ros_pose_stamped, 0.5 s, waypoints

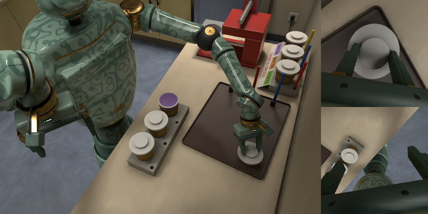R 393 -277 471, 0 0 -100, -39 -92 0, 110. L 666 195 72, 30 -21 -93, -57 -82 0, 51. Base. Camera 794 -328 936, -49 42 -77, 74 66 -11
right_pose: {position: {x: 0.3928, y: -0.2773, z: 0.4711}, orientation: {x: 0.980, y: -0.200, z: -0.002, w: 0.002}}
right_gripper: {position: 0.1100}
left_pose: {position: {x: 0.6658, y: 0.1951, z: 0.0723}, orientation: {x: 0.938, y: -0.292, z: 0.179, w: 0.054}}
left_gripper: {position: 0.0507}
base: {forward: 0.0000, left: 0.0000, turn_left: 0.000}

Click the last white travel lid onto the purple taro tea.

right_pose: {position: {x: 0.3929, y: -0.2774, z: 0.4709}, orientation: {x: 0.980, y: -0.200, z: -0.002, w: 0.002}}
left_pose: {position: {x: 0.5571, y: 0.1819, z: 0.1233}, orientation: {x: 0.834, y: -0.519, z: 0.158, w: 0.101}}
left_gripper: {position: 0.0404}
